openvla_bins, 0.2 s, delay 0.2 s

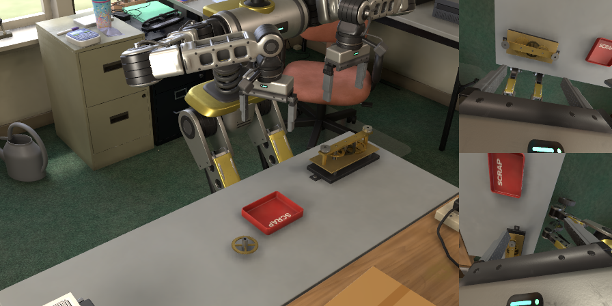R 93 -79 1354, 3 82 57, -90 -23 37, 110. L 292 -162 1420, 0 84 54, -79 33 -52, 110. Base. Camera 1634, 0 -84 -54

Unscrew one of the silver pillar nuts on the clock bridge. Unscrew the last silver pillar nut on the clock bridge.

128 128 127 126 128 130 255 128 128 128 128 128 128 255 128 128 128
